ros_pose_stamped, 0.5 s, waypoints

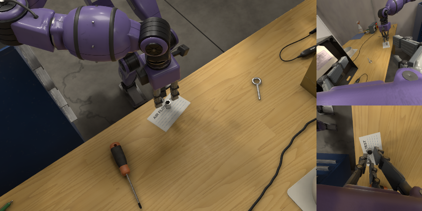R 608 -205 72, 0 0 -100, 99 -17 0, 13. L 536 254 285, 48 -85 -20, -88 -47 -11, 128. Camera 1051 -440 841, -47 22 -85, 57 82 -10
right_pose: {position: {x: 0.6076, y: -0.2046, z: 0.0725}, orientation: {x: 0.763, y: 0.646, z: 0.001, w: 0.001}}
right_gripper: {position: 0.0134}
left_pose: {position: {x: 0.5357, y: 0.2537, z: 0.2848}, orientation: {x: 0.646, y: -0.428, z: 0.563, w: 0.287}}
left_gripper: {position: 0.1280}

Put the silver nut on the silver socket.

right_pose: {position: {x: 0.6100, y: -0.1849, z: 0.0508}, orientation: {x: 0.764, y: 0.646, z: 0.000, w: 0.001}}
right_gripper: {position: 0.0345}
left_pose: {position: {x: 0.5361, y: 0.2537, z: 0.2845}, orientation: {x: 0.646, y: -0.428, z: 0.563, w: 0.287}}
